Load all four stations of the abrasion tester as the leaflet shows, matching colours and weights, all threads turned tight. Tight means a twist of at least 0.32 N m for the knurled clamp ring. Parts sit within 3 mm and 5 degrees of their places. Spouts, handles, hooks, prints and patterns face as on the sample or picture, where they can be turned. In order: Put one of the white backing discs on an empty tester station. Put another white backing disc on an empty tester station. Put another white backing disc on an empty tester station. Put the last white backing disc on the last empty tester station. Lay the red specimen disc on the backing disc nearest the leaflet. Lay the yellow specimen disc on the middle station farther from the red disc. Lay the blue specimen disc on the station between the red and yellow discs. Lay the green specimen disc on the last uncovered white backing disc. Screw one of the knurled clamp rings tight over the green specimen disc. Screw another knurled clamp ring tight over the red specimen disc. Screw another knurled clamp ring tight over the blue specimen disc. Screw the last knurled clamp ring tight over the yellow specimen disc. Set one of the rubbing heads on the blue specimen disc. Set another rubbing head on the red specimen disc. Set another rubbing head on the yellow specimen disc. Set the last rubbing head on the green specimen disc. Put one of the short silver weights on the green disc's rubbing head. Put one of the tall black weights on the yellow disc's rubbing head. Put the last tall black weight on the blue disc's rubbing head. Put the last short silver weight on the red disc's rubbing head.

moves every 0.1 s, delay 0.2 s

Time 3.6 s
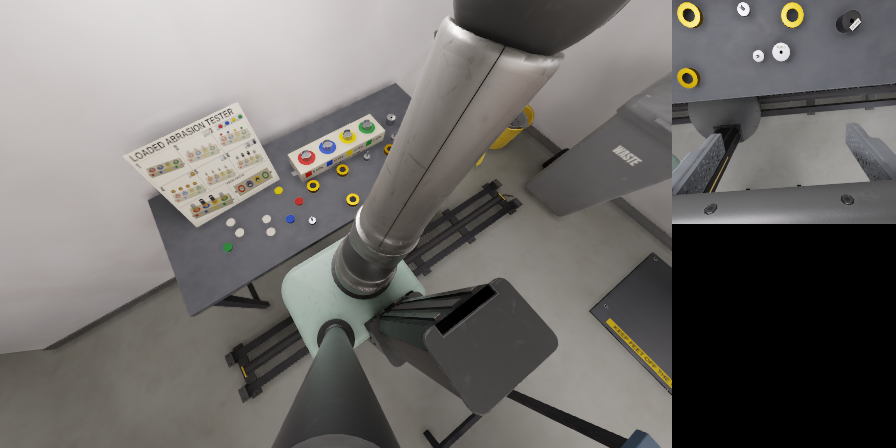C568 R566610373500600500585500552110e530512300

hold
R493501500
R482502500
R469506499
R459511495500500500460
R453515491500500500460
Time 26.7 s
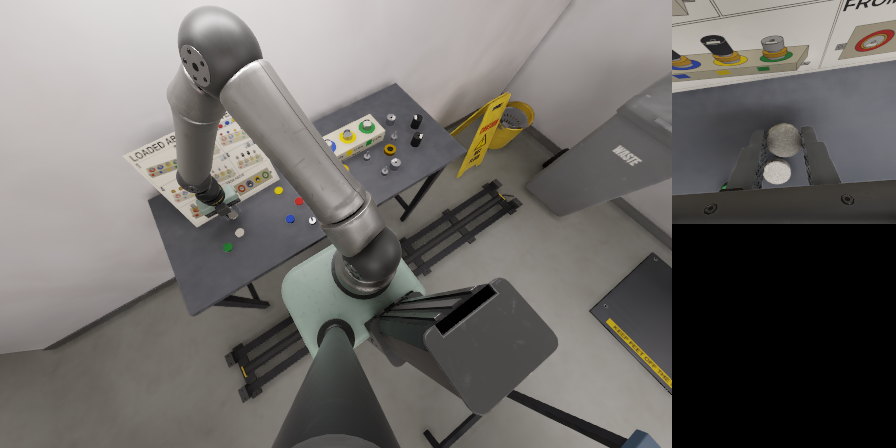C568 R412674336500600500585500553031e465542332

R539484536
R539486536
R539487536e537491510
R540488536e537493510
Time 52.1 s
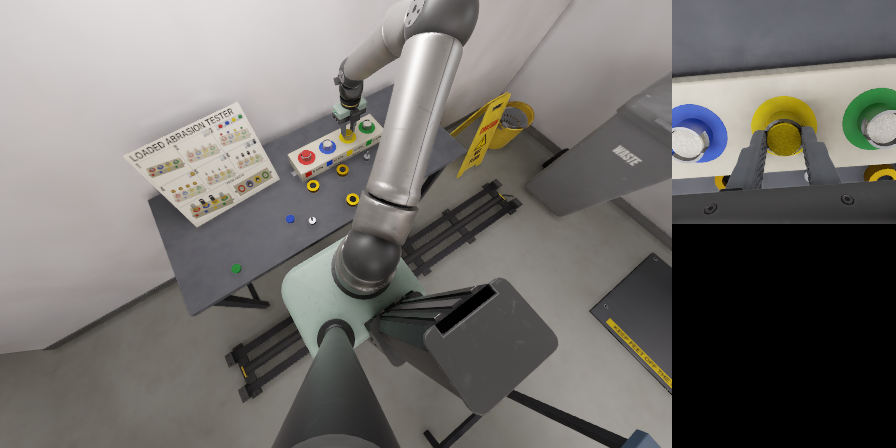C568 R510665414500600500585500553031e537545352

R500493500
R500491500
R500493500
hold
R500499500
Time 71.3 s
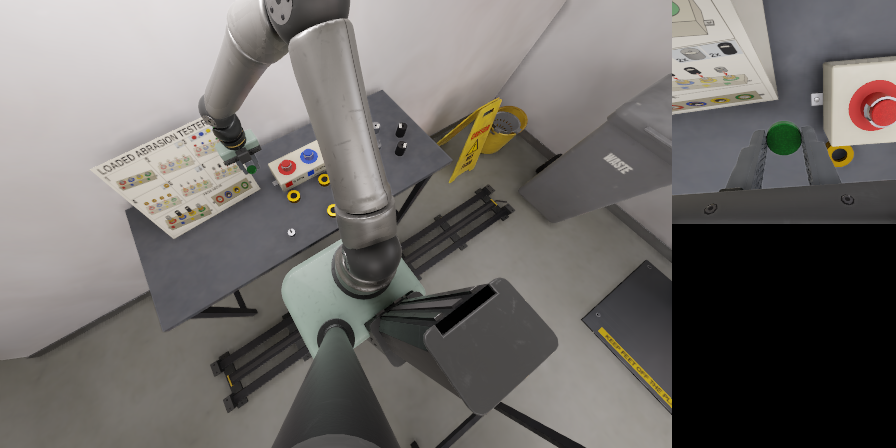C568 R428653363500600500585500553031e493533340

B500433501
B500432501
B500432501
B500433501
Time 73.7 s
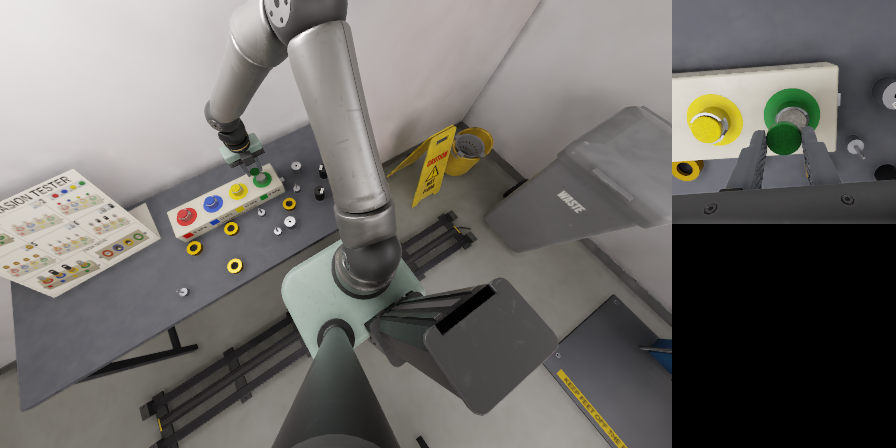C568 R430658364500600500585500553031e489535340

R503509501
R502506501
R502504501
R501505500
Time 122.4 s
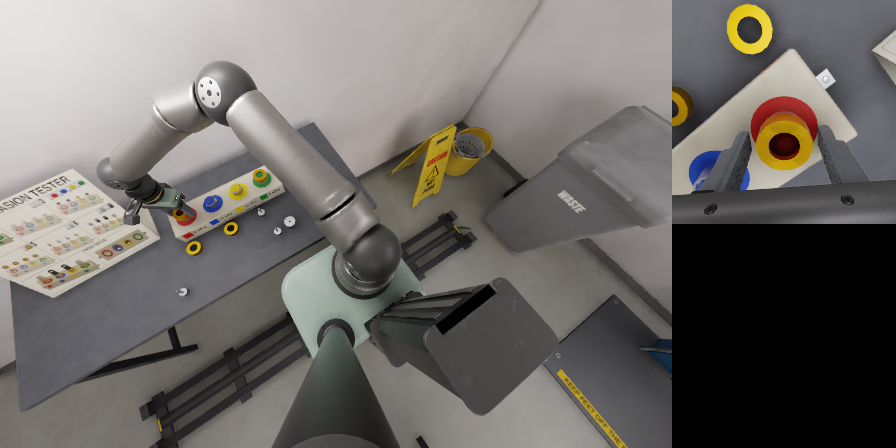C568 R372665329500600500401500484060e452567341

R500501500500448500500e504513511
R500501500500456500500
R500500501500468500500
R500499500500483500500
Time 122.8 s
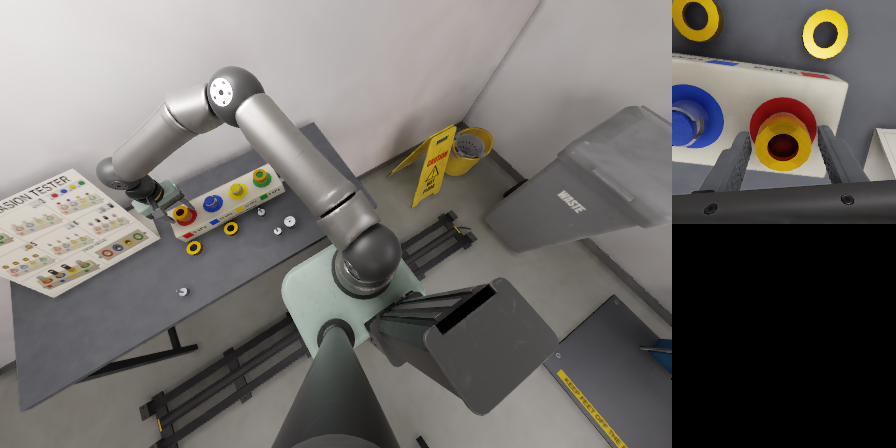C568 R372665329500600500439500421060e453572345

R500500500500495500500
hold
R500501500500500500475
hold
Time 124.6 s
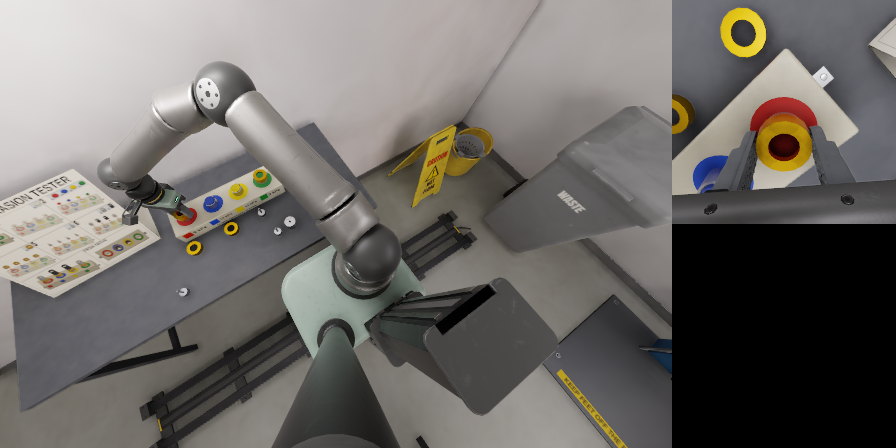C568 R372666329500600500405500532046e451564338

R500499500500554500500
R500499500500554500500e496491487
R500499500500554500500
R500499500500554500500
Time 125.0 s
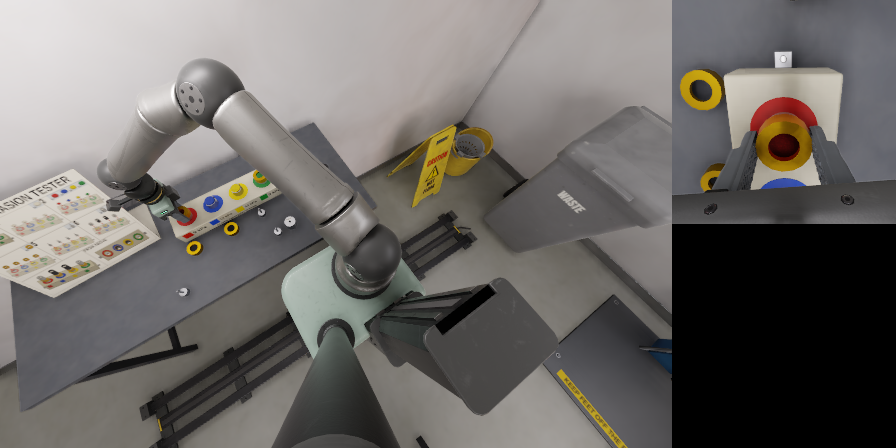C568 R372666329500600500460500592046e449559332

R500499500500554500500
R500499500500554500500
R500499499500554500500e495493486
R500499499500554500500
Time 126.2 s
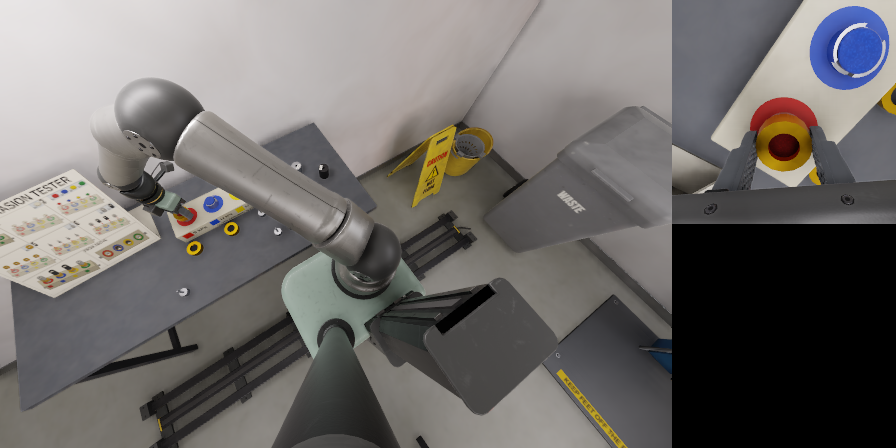C568 R372666329500600500588500452046e441552310

R500499499500554500500
R500499499500553500500
R500499499500544500500
R500498499500532500514
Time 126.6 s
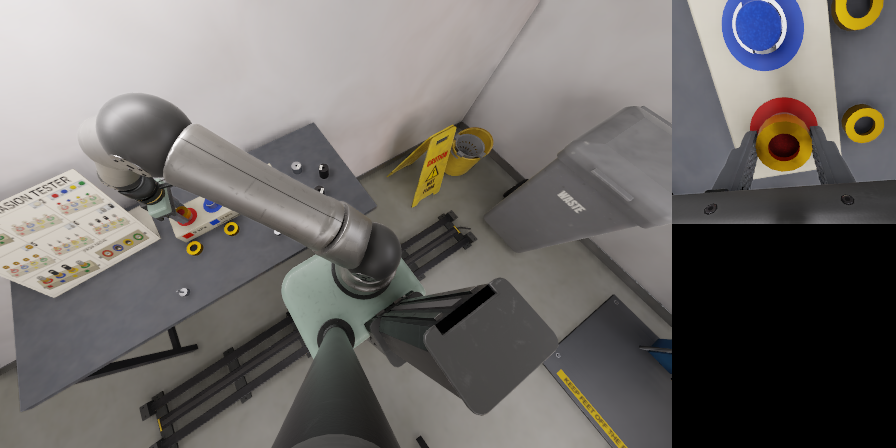C568 R372666329500600500524500403046e439552302

R500498499500517500500
R500499500500505500500
hold
R501501501500500500500
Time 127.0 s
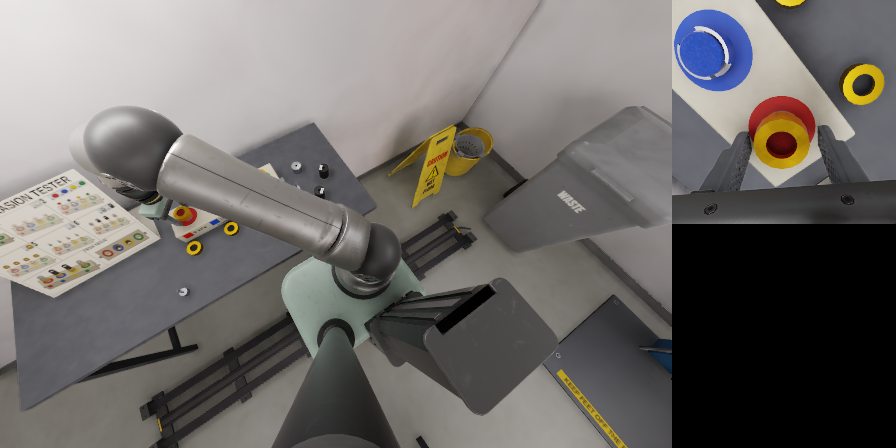C568 R371665328500600500494500400060e438552299

hold
hold
R500500500500487500500
R500500500500473500500
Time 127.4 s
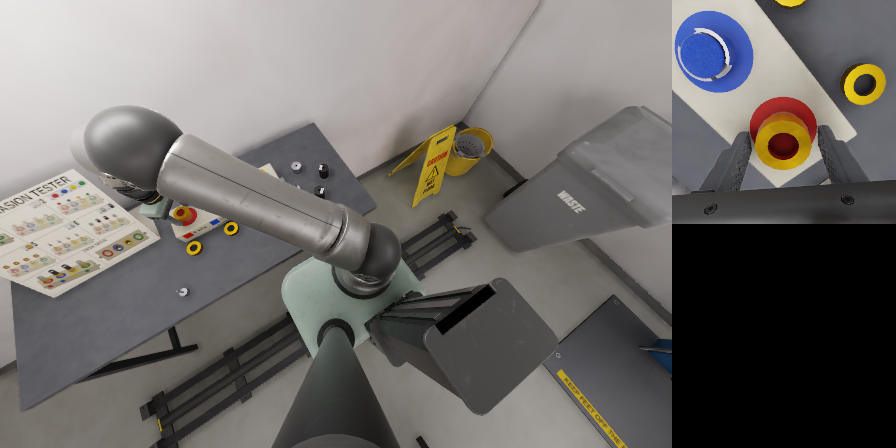C568 R372666329500600500494500400060e438552299

R500500500500460500500
R500500500500451500500e506499518
R500500500500447500500
R500500500500446500500
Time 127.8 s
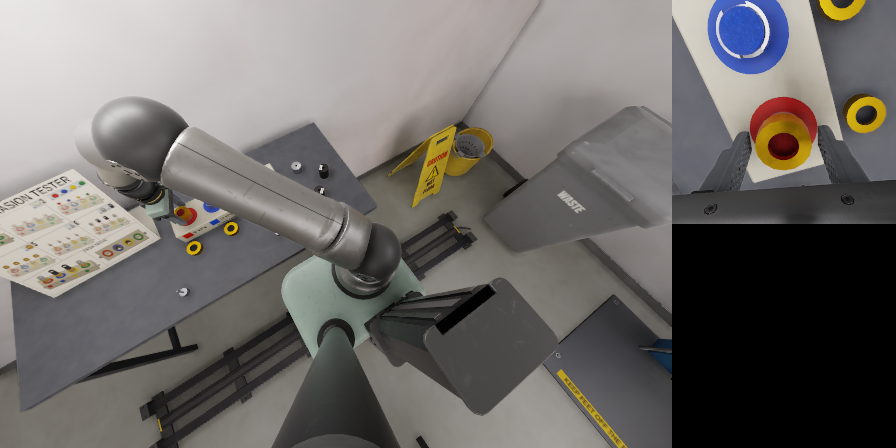C568 R372666329500600500549500413060e440552305

R500500499500446500500
R500500500500446500500
R500500500500447500500
R500500500500447500500e507504520
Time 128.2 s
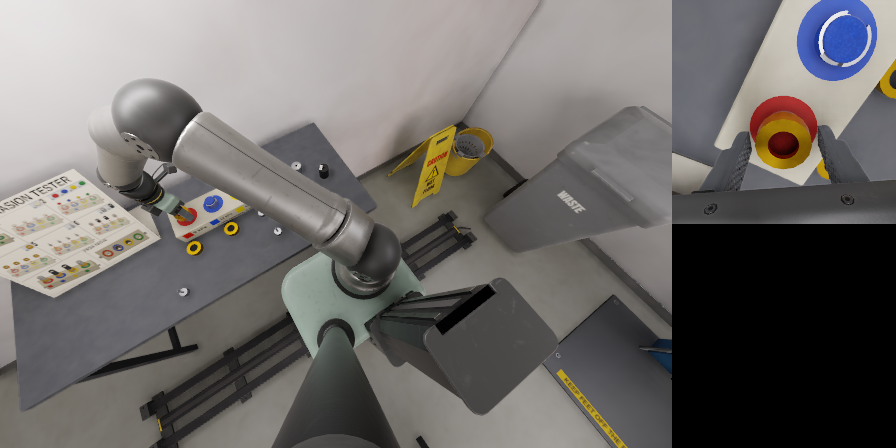C568 R372666329500600500597500478060e442552312

R500500500500446500500
R500500501500446500500
R500500500500446500500
R500500500500446500500
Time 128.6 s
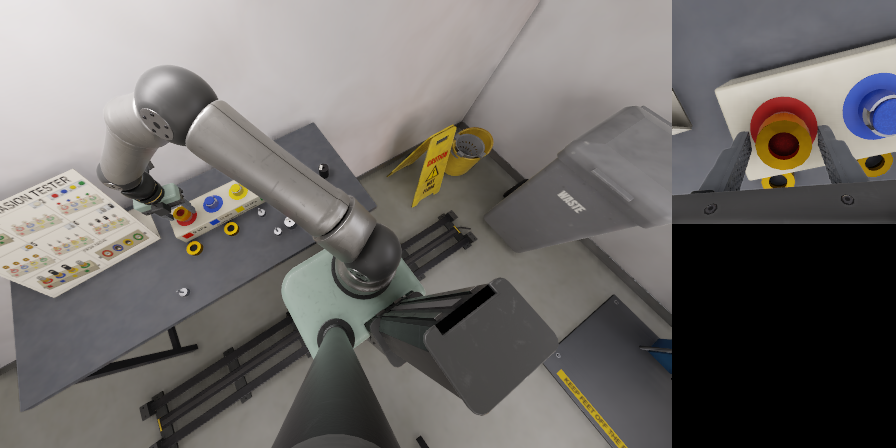C568 R372665329500600500583500556060e445554320

R500501500500446500500
R500500500500446500500
R500500500500446500500e506509517
R500500500500446500500
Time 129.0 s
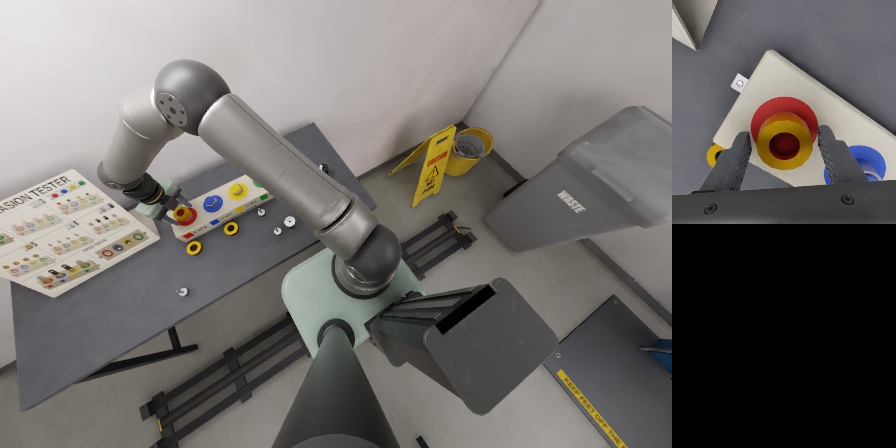C568 R372665329500600500514500599060e447557327

R500500500501446500500
R500500500500447500500
R501501500500447499500e505512516
R500500500500446500500
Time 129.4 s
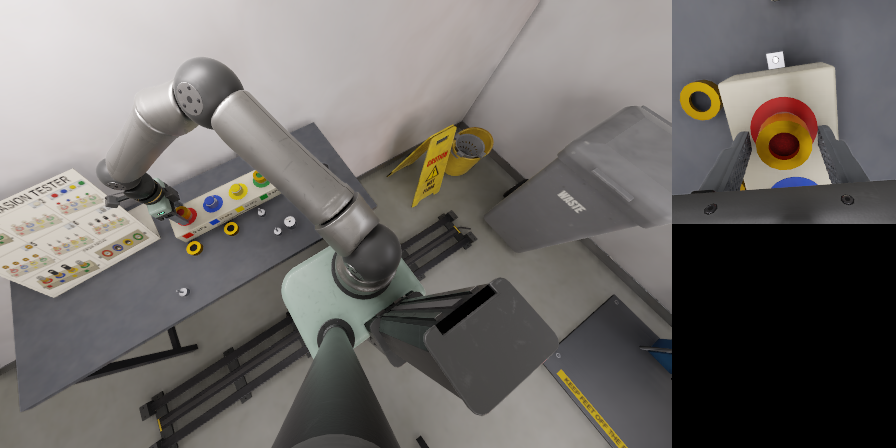C568 R372665329500600500437500577060e450561334

R500500499500446500500
R500500500500446500500
R500500500500446500500
R500500500500446500500e505513513
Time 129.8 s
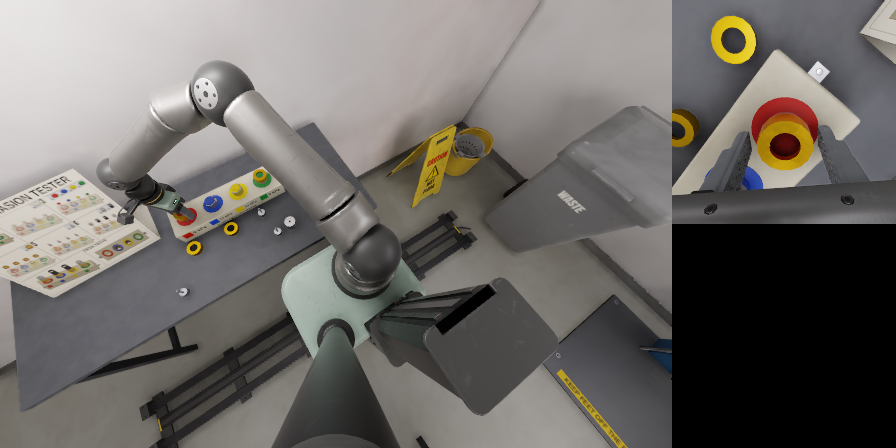C568 R372665328500600500401500516060e451564338

R500500500500446500500
R500501501500448500500
R500500500500457500500
R500500500500468501500
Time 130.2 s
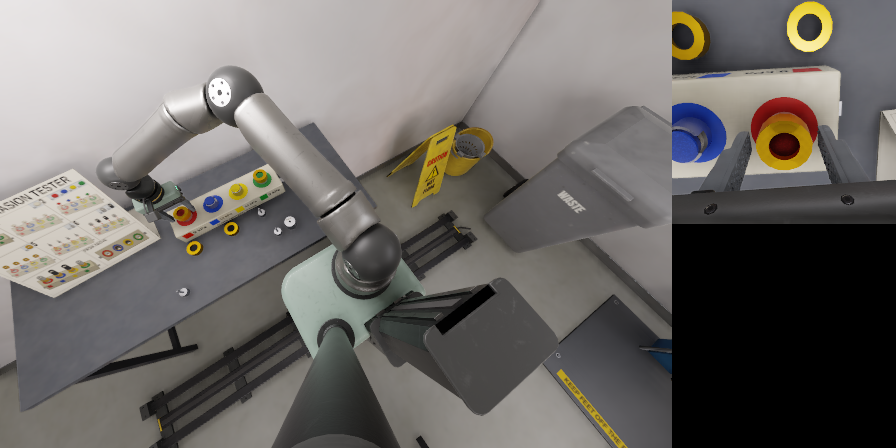C568 R372665329500600500428500431060e453571344

R500500500500482500500
hold
hold
R500500500500501500475
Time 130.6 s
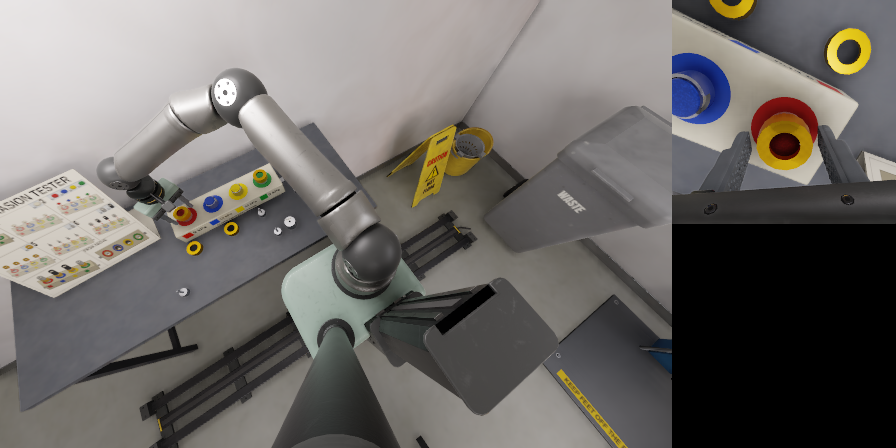C568 R372665329500600500453500412060e454572346

hold
hold
hold
hold
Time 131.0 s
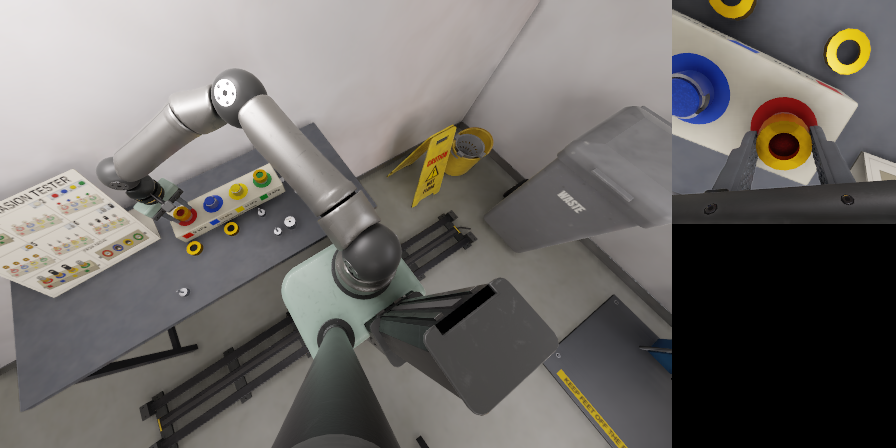C568 R372665329500600500452500412046e454572345

hold
R500500500500512500500
R500500500500527500500e500496498
R500500500500540500500
R500500500500549501500
R500500500500553500500
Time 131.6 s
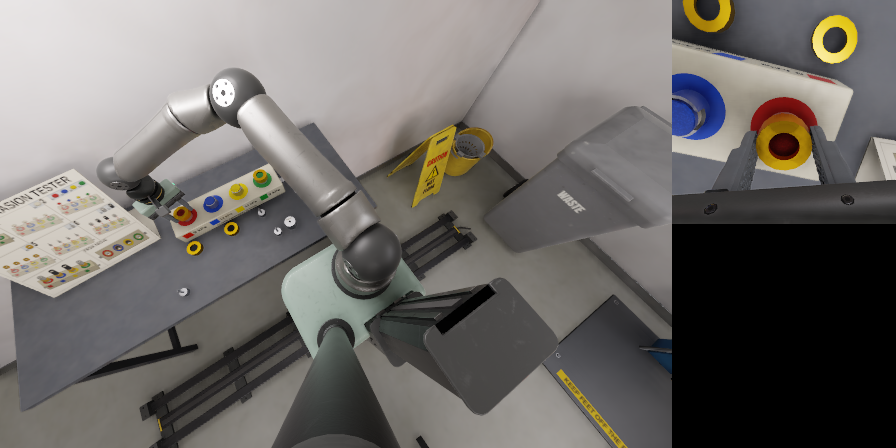C568 R372666329500600500423500436046e453571344

R500500500500554500500e497490490
R500500500500554500500
R500500500500554500500
R500500500500554500500
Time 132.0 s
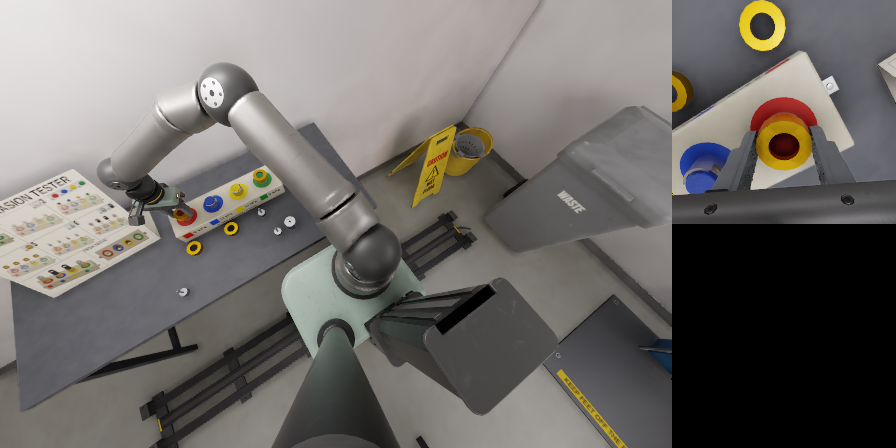C568 R372665329500600500401500512046e451565339

R500500500500554500500
R501500500500554500500e495491488
R501500500500554500500
R501500500500554500500
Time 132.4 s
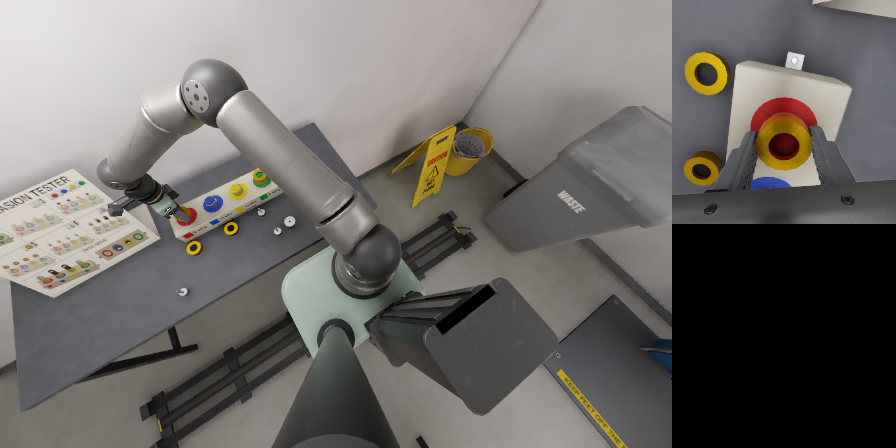C568 R371666329500600500434500575046e450562335

R501500500500554499500
R501500500500554499500
R501500500500554499500e495493486
R501500499500554499500
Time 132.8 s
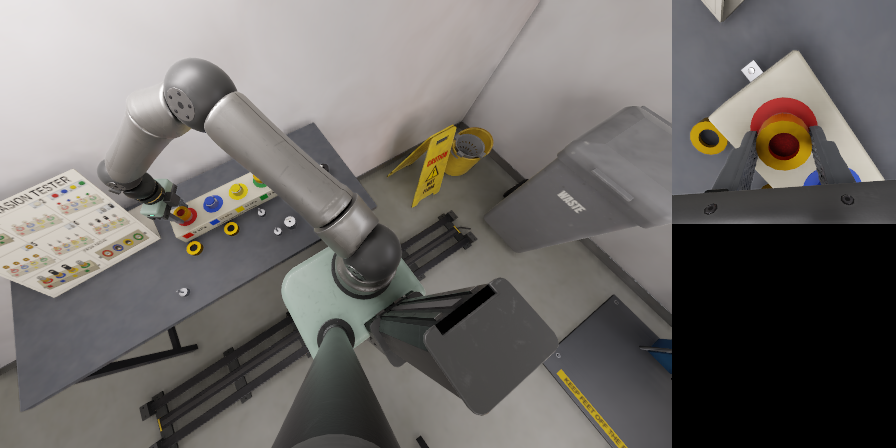C568 R372666329500600500520500598046e447557327

R501500499500554499500
R501499499500554499500
R501499499500554500500
R501499499500554500500
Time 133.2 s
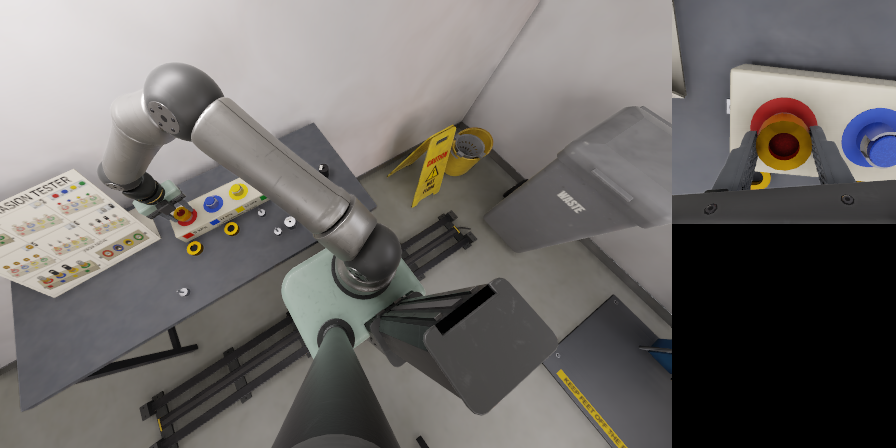C568 R372666329500600500586500551046e445554320

R500499499500554500500e495497485
R500499499500554500500
R500499499500554500500
R500499499500554500500
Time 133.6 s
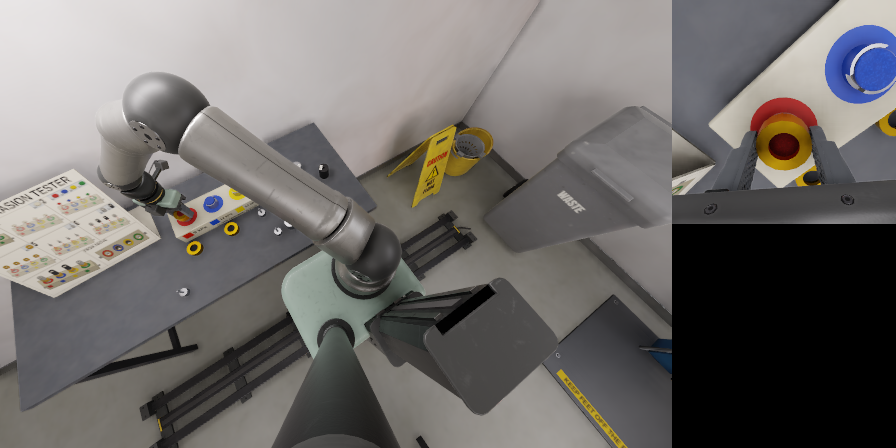C568 R372666329500600500596500471046e442552312

R500499499500554500500
R500499499500554500500
R500499499500552500500
R500499499500543500500
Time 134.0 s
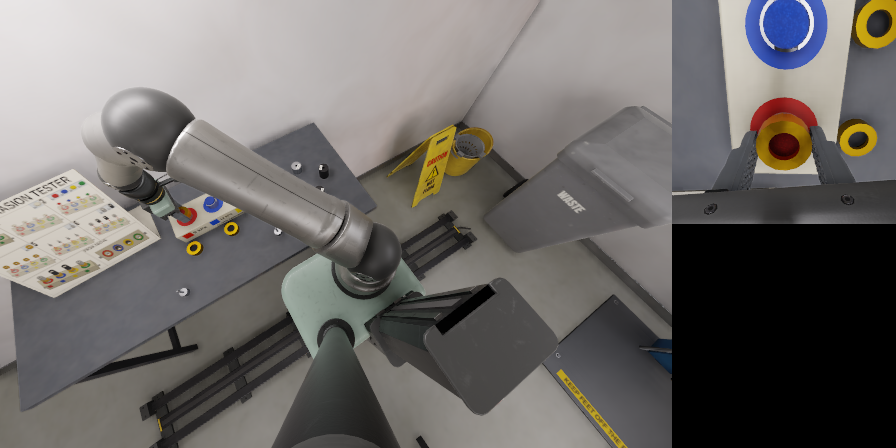C568 R372666329500600500543500410046e439552304

R500499499500533500514
R500499499500518500500
hold
hold
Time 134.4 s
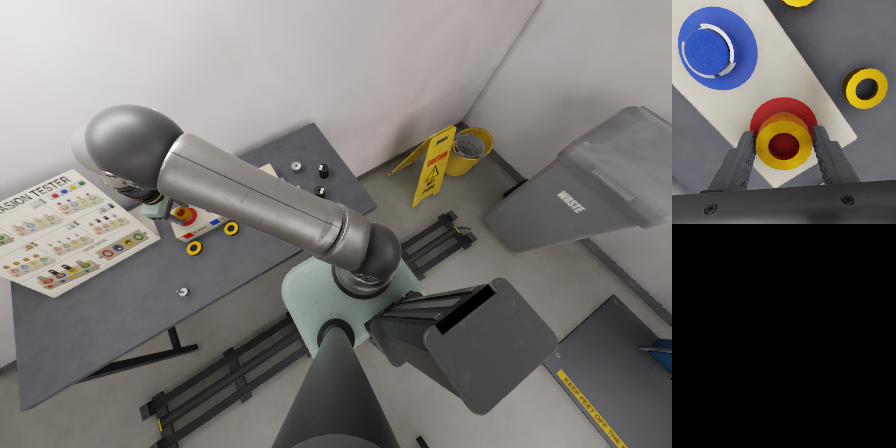C568 R372666328500600500494500400060e438552299

hold
hold
R500500501500488500500e502500508
R500500501500475500500
R500500500500463500500
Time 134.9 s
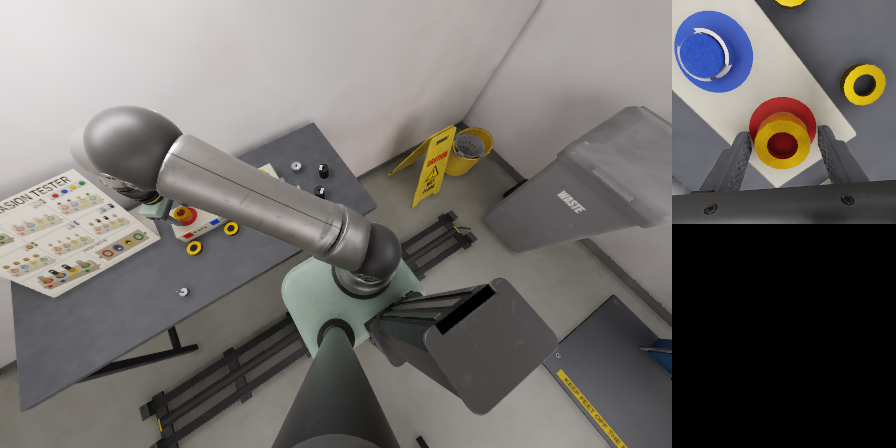C568 R372666329500600500497500400060e438552301

R500500499500454500500
R500500500500450500500
R500500501500449500500
R500500500500449500500
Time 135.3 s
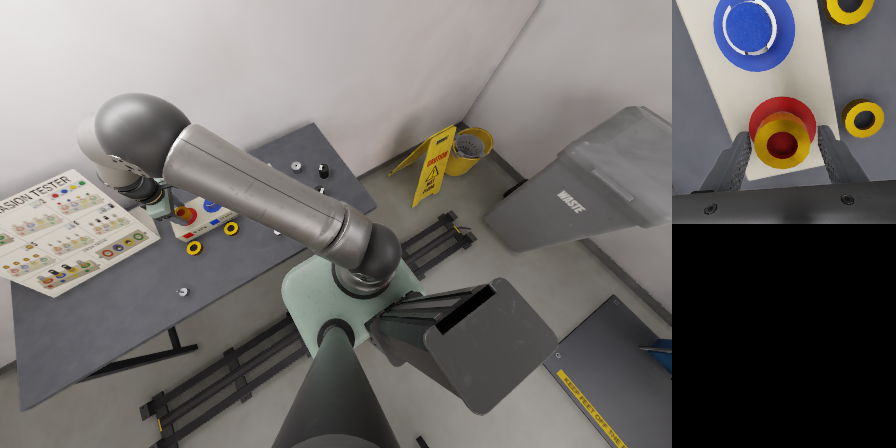C568 R372666329500600500554500416060e440552307

R500500500500449500500e506502519
R500500500500449500500
R500500500500450500500
R500500499500450500500
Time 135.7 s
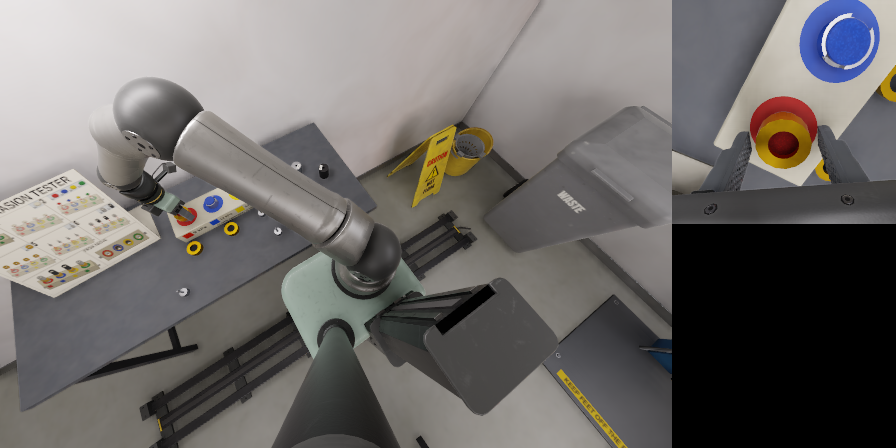C568 R372666329500600500598500479060e443553314

R500500500500449500500
R500500501500449500500
R500500500500450500500
R500500500500450500500e506508518
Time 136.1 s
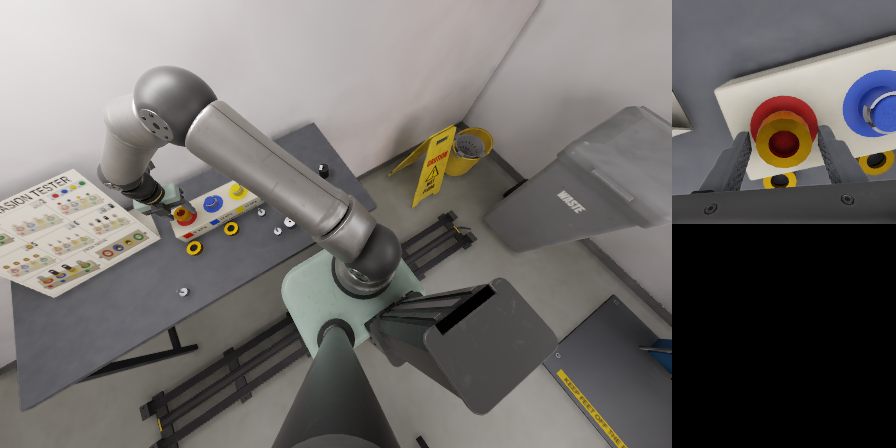C568 R372666329500600500584500554060e445554321

R500500500500449500500
R500500501500449500500
R500500499500449500500
R500501500500450500500
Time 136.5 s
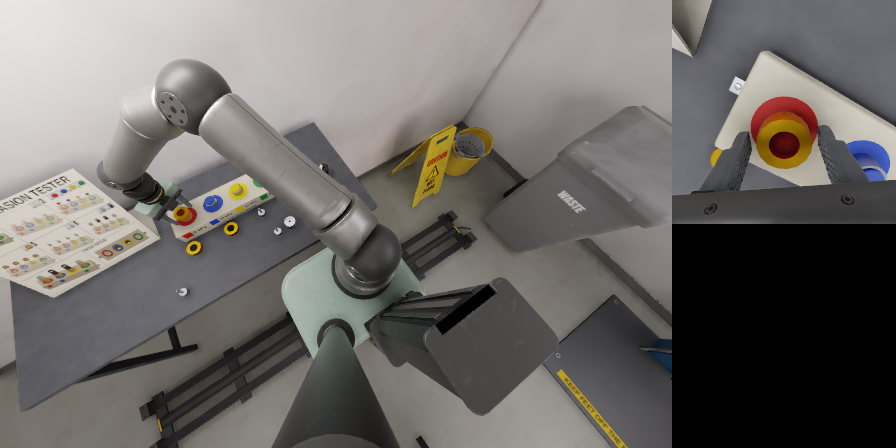C568 R372665329500600500522500598060e448557328

R500500500500450500500
R500500500501449500500
R500500500501451500500e505510515
R500500500500459500500
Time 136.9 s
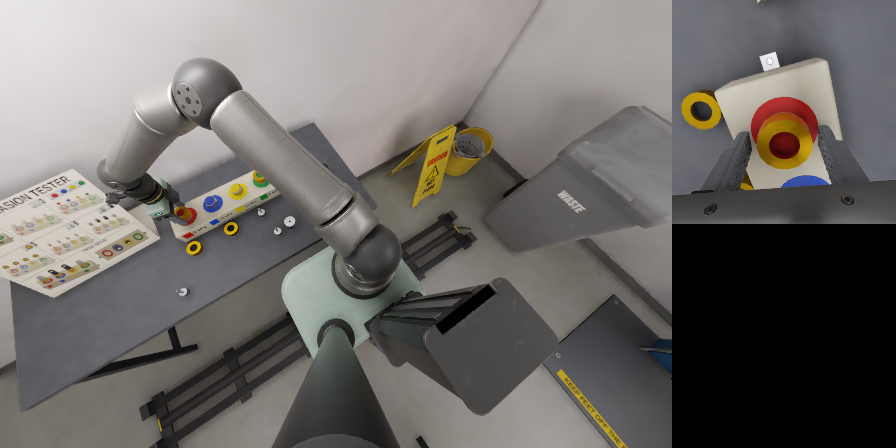C568 R372665329500600500447500585060e450560334

R500501501500470500500
R500500500500484500500
R500500499
R500500500500499500500
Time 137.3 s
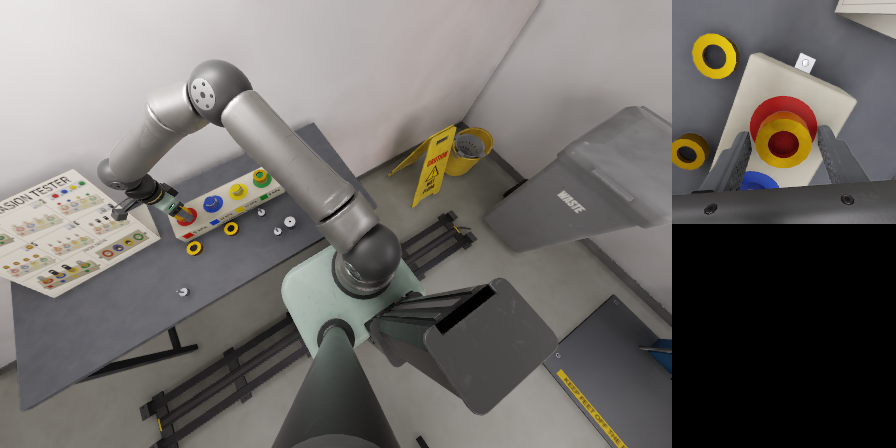C568 R372666329500600500410500544060e451564338

R500500500500500500475
hold
hold
hold
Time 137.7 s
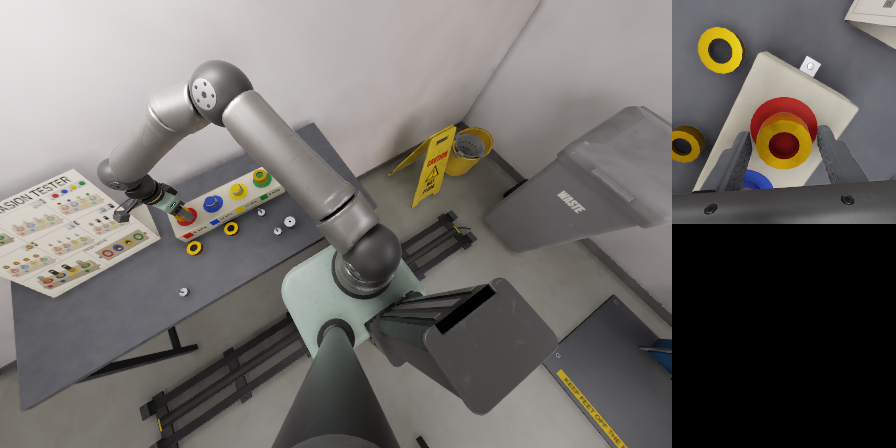C568 R372666329500600500409500542046e451564338

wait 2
R500500500500512500500
R500500500500525500500
R500500500500536500500
R501500500500545500500
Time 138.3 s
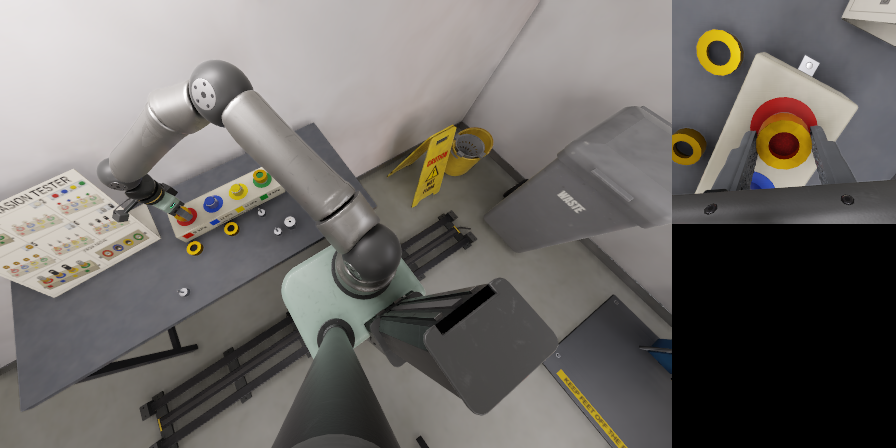C568 R372666329500600500416500554047e450563336

R501500500500549500500
R501500500500550500500
R501500500500549499500e496494488
R501500500500549499500
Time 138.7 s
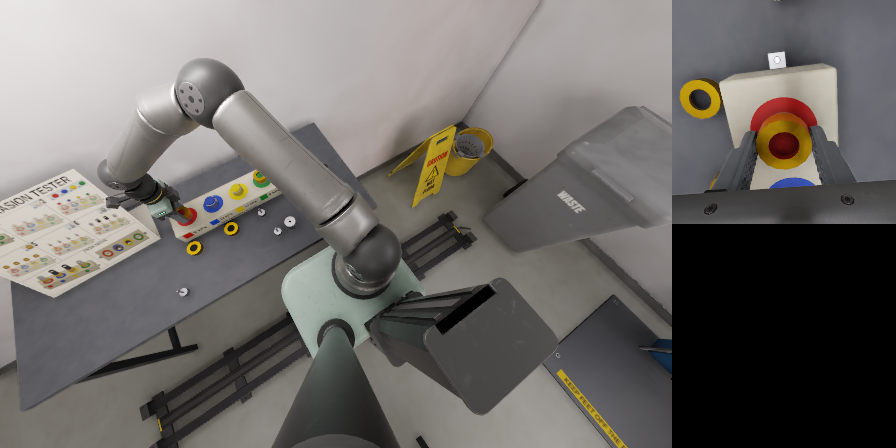C568 R372666329500600500469500595047e448559330

R501500500500550500500
R501500499500550500500
R501500499500550500500
R501500499500549499500
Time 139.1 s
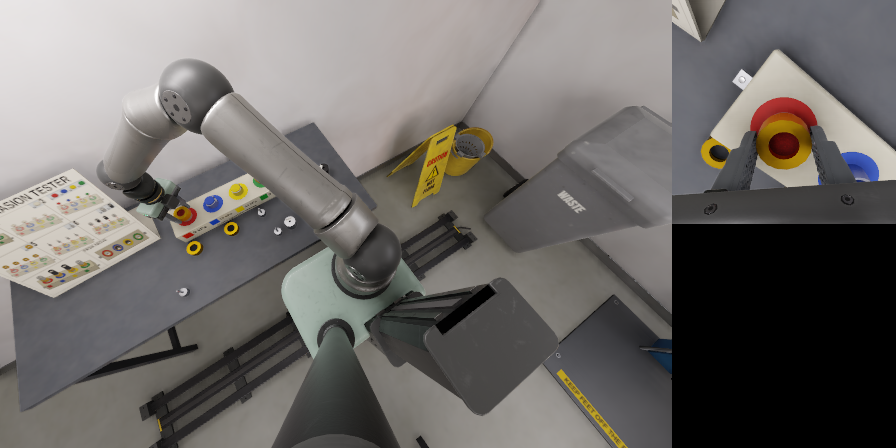C568 R372666329500600500543500590047e446555324

R501500499500549499500
R500500499500550500500e496496487
R500500499500550500500
R500500499500549500500
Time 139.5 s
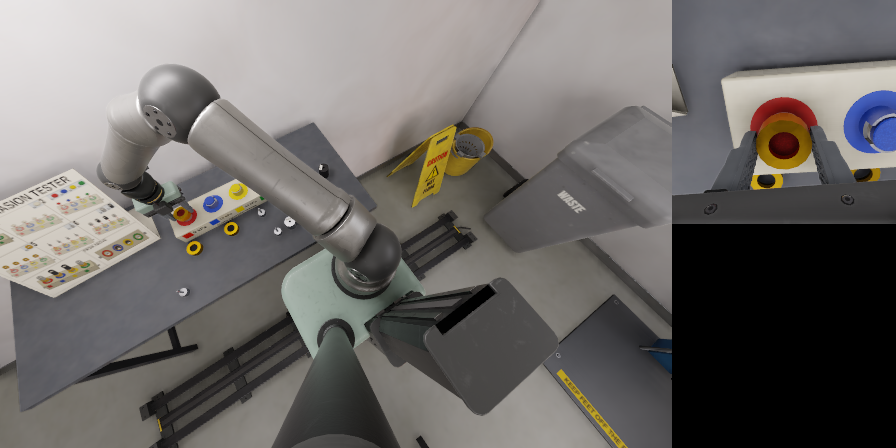C568 R372666329500600500589500545047e444554319

R500499499500549500500
R500499499500548500500
R500499499500540500500
R500499499500531500500
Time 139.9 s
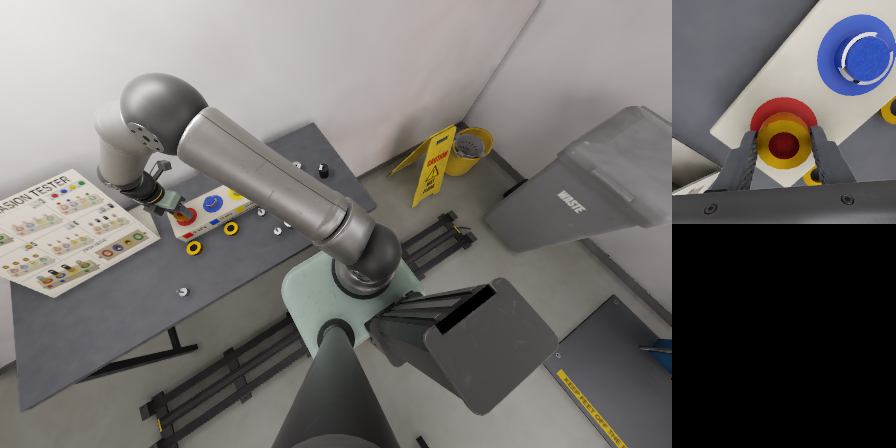C568 R372666329500600500592500462047e442552311

R500499499500525500500
R500499499500522500500
R500499500500522500500
R501499500500522500500
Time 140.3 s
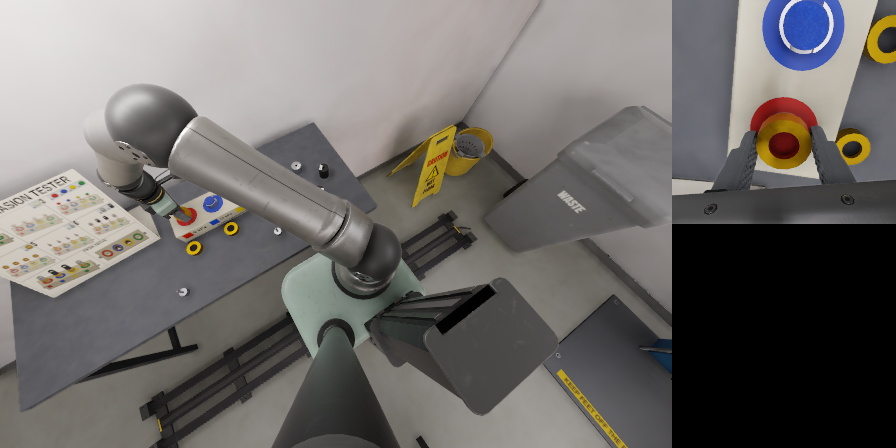C568 R372666329500600500566500425046e440552307

R501499500500522500500
R501499500500521500500
R501499500500516500500
R501499500500512500500e500499500
